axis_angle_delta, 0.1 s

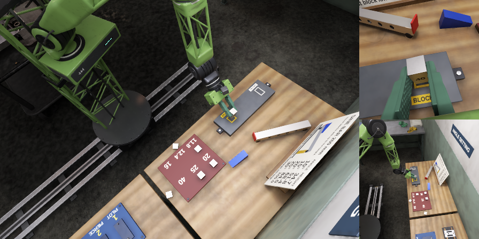R 882 103 68, 72 -26 -64, -25 -96 10, 23. Base. Camera 1021 -315 931, -34 30 -89, 84 53 -14

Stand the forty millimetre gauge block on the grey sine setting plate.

position: 0.0 0.0 -0.5; rotation: 0.30 -0.79 -0.53 0.1; gripper: 1.2
base: 0.0 0.0 0.0
